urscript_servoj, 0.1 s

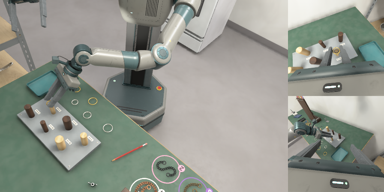R joints -7 69 47 134 -94 80 36, 491 -462 301, 77 25 -58, 8 -95 -30, 128. L joints 71 -14 -68 63 -134 64 23, 720 -324 105, 44 -50 -74, -75 -66 0, 32. Torso joints 689. Camera 1278 70 923, -64 0 -77, -13 99 11
servoj([-0.1210, 1.2074, 0.8213, 2.3320, -1.6484, 1.4020, 0.6353]) # right
rq_move(0) # right
servoj([1.2443, -0.2365, -1.1872, 1.1061, -2.3451, 1.1230, 0.3955]) # left
rq_move(192) # left
set_torso([0.689])

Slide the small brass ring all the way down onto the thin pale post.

servoj([1.2159, -0.2349, -1.2037, 1.0959, -2.3626, 1.0932, 0.3941]) # left
rq_move(212) # left
